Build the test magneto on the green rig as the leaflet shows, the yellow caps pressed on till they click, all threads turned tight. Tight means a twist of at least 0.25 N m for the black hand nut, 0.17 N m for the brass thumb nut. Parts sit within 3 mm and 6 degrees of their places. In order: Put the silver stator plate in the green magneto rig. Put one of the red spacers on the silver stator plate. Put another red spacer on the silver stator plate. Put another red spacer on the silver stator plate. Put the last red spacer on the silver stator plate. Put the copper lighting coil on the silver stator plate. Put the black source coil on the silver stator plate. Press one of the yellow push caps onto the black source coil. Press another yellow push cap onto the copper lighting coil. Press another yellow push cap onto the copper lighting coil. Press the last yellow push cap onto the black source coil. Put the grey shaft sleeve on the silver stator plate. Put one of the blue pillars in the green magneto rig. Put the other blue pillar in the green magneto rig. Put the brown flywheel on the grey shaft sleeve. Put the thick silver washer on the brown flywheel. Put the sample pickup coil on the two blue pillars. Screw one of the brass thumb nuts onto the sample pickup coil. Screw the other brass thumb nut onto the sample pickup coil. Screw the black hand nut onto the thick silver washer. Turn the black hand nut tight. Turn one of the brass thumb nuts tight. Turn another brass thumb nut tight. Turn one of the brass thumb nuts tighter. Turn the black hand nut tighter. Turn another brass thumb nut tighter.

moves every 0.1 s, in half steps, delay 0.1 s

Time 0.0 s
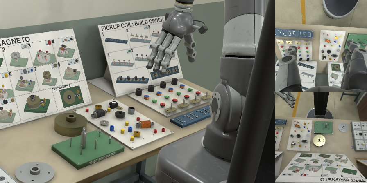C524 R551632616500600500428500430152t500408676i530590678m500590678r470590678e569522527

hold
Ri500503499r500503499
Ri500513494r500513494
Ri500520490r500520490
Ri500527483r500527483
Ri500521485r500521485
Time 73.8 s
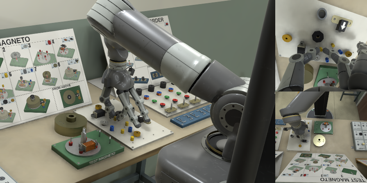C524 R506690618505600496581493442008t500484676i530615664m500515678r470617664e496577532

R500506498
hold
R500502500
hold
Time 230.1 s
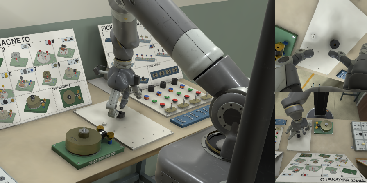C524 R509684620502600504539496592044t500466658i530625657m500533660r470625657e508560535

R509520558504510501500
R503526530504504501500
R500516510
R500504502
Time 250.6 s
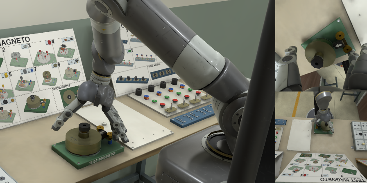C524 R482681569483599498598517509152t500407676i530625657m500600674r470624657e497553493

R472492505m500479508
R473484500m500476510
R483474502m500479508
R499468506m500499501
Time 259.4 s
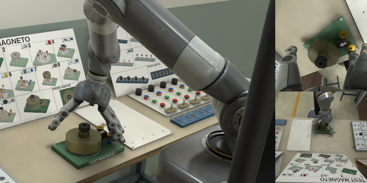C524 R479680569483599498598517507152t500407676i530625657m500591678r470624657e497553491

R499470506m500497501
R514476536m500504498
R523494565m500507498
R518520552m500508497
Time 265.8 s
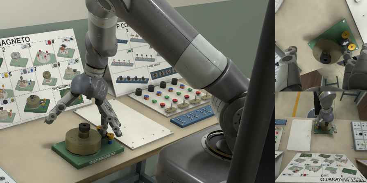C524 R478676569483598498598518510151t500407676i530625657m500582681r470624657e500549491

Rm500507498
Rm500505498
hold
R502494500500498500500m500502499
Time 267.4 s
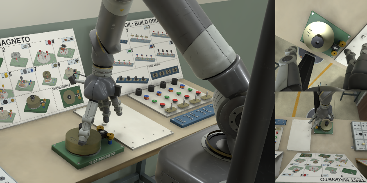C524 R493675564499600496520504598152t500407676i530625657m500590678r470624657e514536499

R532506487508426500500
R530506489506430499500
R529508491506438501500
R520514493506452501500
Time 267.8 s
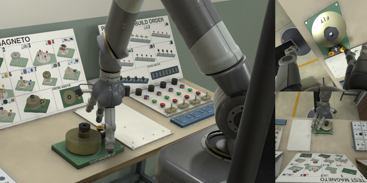C524 R500676562499600501464499593152t500407676i530625657m500590678r470624657e522530501

R514522495504472501500
R505522497500488500500
hold
hold
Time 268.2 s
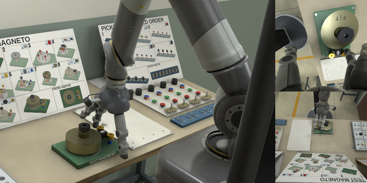C524 R502680561498600503447497585152t500407676i530625657m500590678r470624657e522531504

hold
hold
R500524502
R501542502500502500500
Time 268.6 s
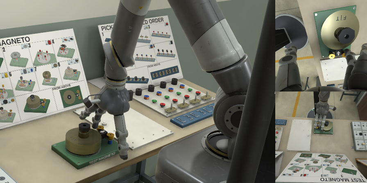C524 R502681561498600503447497585152t500407676i530625657m500590678r470624657e521532506

R506530510
R508508516
R509500521
R508500527
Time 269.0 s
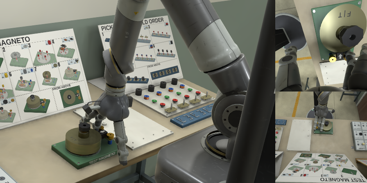C524 R502686563498600503447497585152t500407676i530625657m500588679r470624657e520534510

R512500528
R521500526m500506498
R529500524m500507497
R536500521m500505498
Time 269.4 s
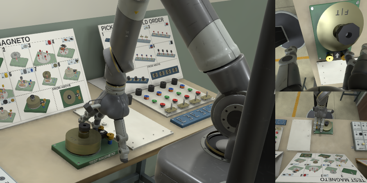C524 R502686566498600503443496582152t500407676i530625657m500593677r470624657e520534512

R537500509500512500500
R527500492m500491504
R515498481m500489505
R510494476m500487506
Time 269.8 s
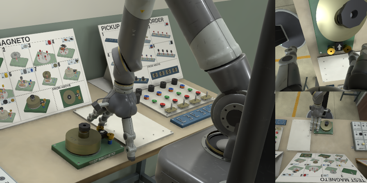C524 R509686568498600504447496585152t500407676i530625657m500601673r470624657e523533513

R512490478m500484507
R513486482m500483508
R507480489m500485506
R495474497m500496501
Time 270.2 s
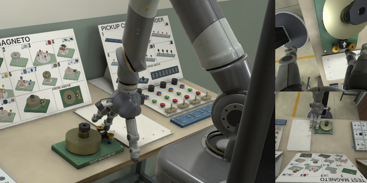C524 R512683564498600503449496586152t500407676i530625657m500587680r470624657e526530510

R464482487m500504498e487498468
R436498476m500507497
R449522479
R485540494m500503499
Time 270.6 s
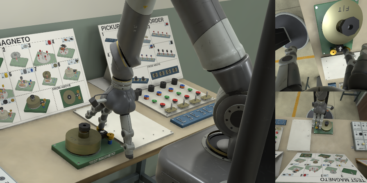C524 R503681561498600503448496585152t500407676i530625657m500588679r470624657e521532505

R505528512
R510508519
R507500520
R508500527
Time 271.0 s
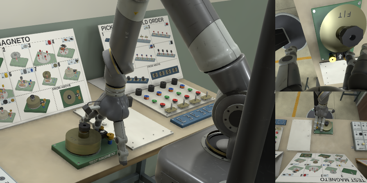C524 R502686562498600503447496584152t500407676i530625657m500587679r470624657e519534509

R514502528m500506498
R522502528m500507497
R530500522m500504498
R532498512
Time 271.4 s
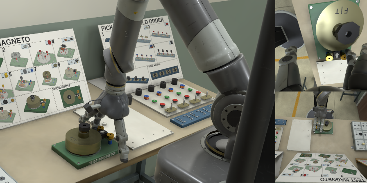C524 R503686567498600503445496583152t500407676i530625657m500598675r470624657e520535512

R529500501m500492504
R523500491m500489505
R517498481m500487506
R512494476m500485507
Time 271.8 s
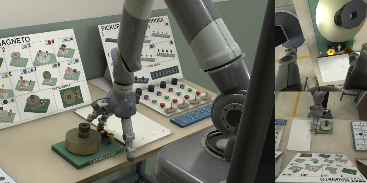C524 R509686568498600504448496585152t500407676i530625657m500601673r470624657e522533513

R514490477m500482508
R515486481m500481508
R507478489m500483506
R495474497m500497501
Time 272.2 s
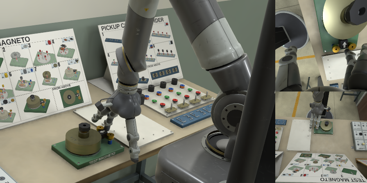C524 R512683564498600503449496586152t500407676i530625657m500585680r470624657e525530510

R464484487m500506498
R436498476m500508497
R449522481m500506498
R485540494
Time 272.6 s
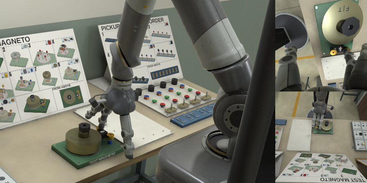C524 R502681561498600503448496585152t500407676i530625657m500588679r470624657e521532506

R506528510e483518519
R510508517
R507500520
R508500527m500503499
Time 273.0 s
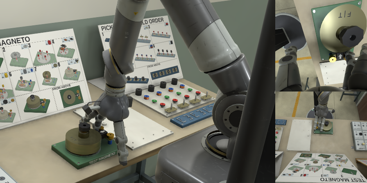C524 R502686562498600503447496585152t500407676i530625657m500587680r470624657e519534509

R513500530m500505498
R522502528m500507497
R530500522
R534498512
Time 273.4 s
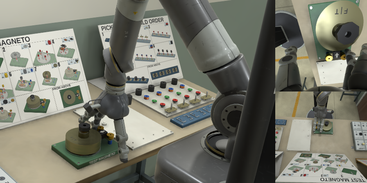C524 R503686567498600503445496583152t500407676i530625657m500597675r470624657e520535512

R529500501m500492503
R525500492m500489505
R517498481m500487506
R512494476m500485506
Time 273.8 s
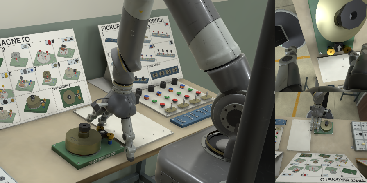C524 R509686568498600504448496585152t500407676i530625657m500601673r470624657e522533513

R514490477m500482507
R514486483m500480508
R507480489m500483507
R495474497m500497502
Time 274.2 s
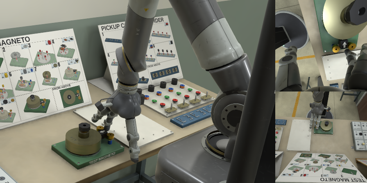C524 R512683565498600503449496586152t500407676i530625657m500585680r470624657e525530510

R464482487m500506498
R436498476m500508497
R449524481m500506498
R485540494
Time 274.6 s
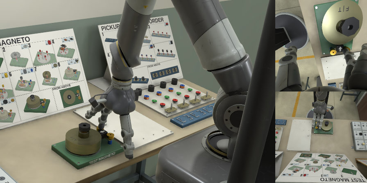C524 R502681561498600503448496585152t500407676i530625657m500588679r470624657e521532506

R508528510
R510508517
R507500520
R508500527m500503499
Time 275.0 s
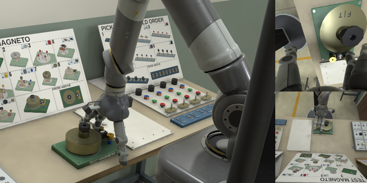C524 R502686562498600503447496585152t500407676i530625657m500587680r470624657e520534510

R514502528m500505498
R522502526m500507497
R530500522
R532498514
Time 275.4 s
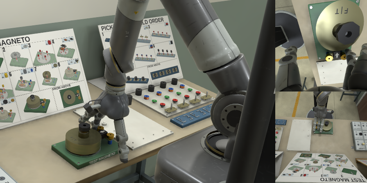C524 R503686567498600503445496583152t500407676i530625657m500598675r470624657e520534513

R529500501m500492503
R525500492m500489505
R519498482m500487506e505494489
R514494477m500484507
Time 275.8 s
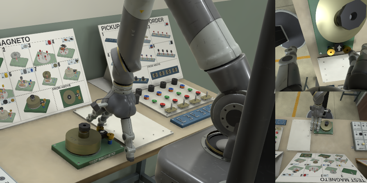C524 R509686568498600504448496585152t500407676i530625657m500601673r470624657e522533513

R512490476m500482507
R514486483m500480508
R509480488m500482507
R502474499m500496502
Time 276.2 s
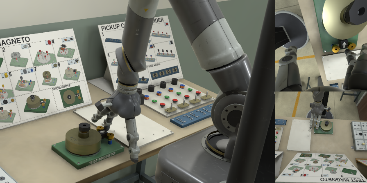C524 R512683565498600503449496586152t500407676i530625657m500585680r470624657e525530510

R501482502m500506498
Rm500508497
R500500500m500506498
hold
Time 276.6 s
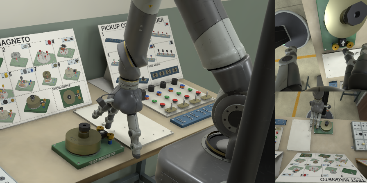C524 R512680565498600503448496585152t500407676i530625657m500588679r470624657e526529509

R495500497
R462500487m500501500
R434504476
R449522481
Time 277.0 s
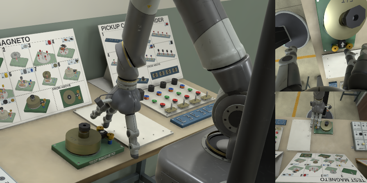C524 R506680563498600503448496585152t500407676i530625657m500591678r470624657e523531506

R483538494
R506528510
R512510517
R507500520
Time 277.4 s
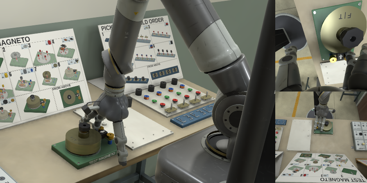C524 R502686562498600503447497585152t500407676i530625657m500590679r470624657e520534509

R508500527
R514502528m500504498
R521502526m500505497
R528500519
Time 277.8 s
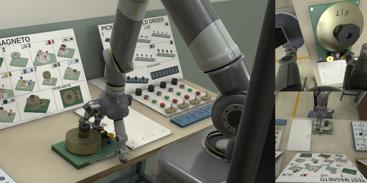C524 R502686566498600503445496583152t500407676i530625657m500593677r470624657e520535512

R532498512
R529500501m500492504
R525500492m500489505
R519498482m500486506
